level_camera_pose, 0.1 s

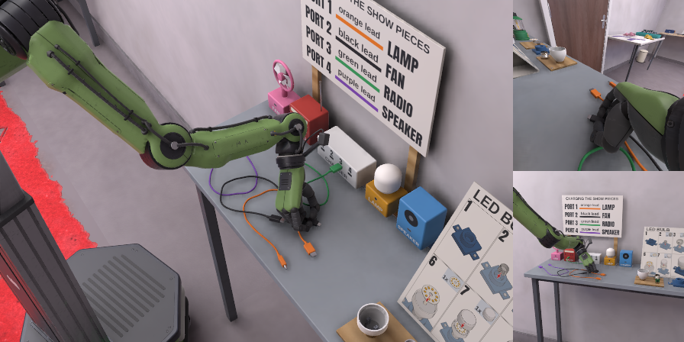R 30 1131 858, 41 88 -22, -48 1 -88, 2, tips 18 34 106, 19 57 108, 7 44 69, -10 40 61. Base. Camera 1127, -6 74 67, 100 8 0
R508783464541588478452501412002t500500500i500500500m500500500r500500500 B500500500

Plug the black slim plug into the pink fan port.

R508782464541588477452500412000t500508496i501491496m500500498r500501498
